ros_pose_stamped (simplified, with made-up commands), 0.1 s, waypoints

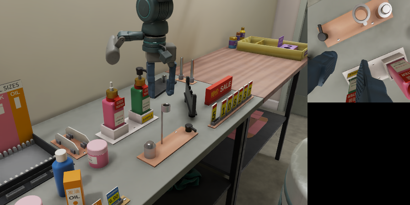R 591 -53 144, 1 0 -100, 63 78 1, 37. Camera 79 508 474, 61 -66 -43, -74 -67 -1
pose: {position: {x: 0.5914, y: -0.0528, z: 0.1441}, orientation: {x: 0.335, y: 0.942, z: 0.003, w: 0.004}}
gripper: {position: 0.0374}

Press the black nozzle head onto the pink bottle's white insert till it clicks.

pose: {position: {x: 0.5403, y: -0.0998, z: 0.1043}, orientation: {x: 0.262, y: 0.965, z: 0.000, w: 0.002}}
